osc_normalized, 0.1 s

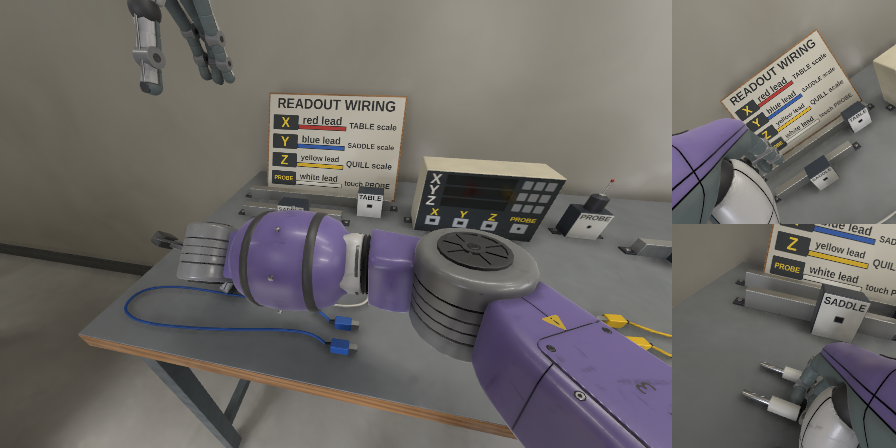R 517 280 -3, 6 36 -93, 99 -16 0, 26, tips 17 19 106, 16 75 107, 6 43 75, -10 40 66. L 479 226 361, 0 0 -100, -100 0 0, 96, tips 15 12 123, 21 -106 124, 4 -106 125, -13 -107 122. Base. Camera 205 16 379, 80 15 -58, 19 -98 0

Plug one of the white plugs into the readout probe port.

[0.000, 0.000, 0.000, 0.000, 0.000, 0.000, 0.59, 0.000, 0.000, 0.000, 0.007, -0.008, -0.002, 0.000, 0.000, 0.000, 0.000, 0.000, 0.000, 0.000, 0.000, 0.000, 0.000, 0.000, 0.000, -1.00, 0.000, 0.000, 0.000, 0.000, 0.000, 0.000, 0.000, 0.000, 0.000, 0.000, 0.000, 0.000, 0.000, 0.000, 0.000]
